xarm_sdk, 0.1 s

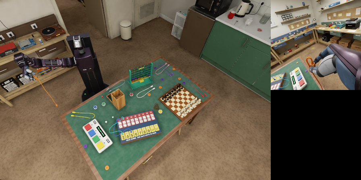R 475 -356 563, 44 69 -57, 84 -54 0, 1, tips 13 29 104, 13 49 106, 5 37 55, -9 35 49, -18 35 44. Base. Camera 1446 153 1472, -56 18 -81, 30 95 0
arm.set_servo_cartesian([475.3, -356.0, 563.1, 179.6, -55.0, 57.6])
arm.set_gripper_position(15)
arm.move_thumb(12.9, 29.1, 104.2)
arm.move_index(13.1, 49.4, 105.9)
arm.move_middle(5.3, 36.8, 55.0)
arm.move_ring(-8.7, 35.1, 49.0)
arm.move_little(-18.1, 34.7, 44.5)
base.move(0.0, 0.0, 0.0)

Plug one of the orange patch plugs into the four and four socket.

arm.set_servo_cartesian([475.3, -356.3, 562.6, 179.6, -55.0, 57.6])
arm.set_gripper_position(2)
arm.move_thumb(13.9, 35.9, 102.2)
arm.move_index(14.6, 42.3, 103.0)
arm.move_middle(5.3, 36.9, 55.1)
arm.move_ring(-8.8, 35.1, 48.9)
arm.move_little(-18.3, 34.6, 44.5)
base.move(0.1, 0.1, 0.0)
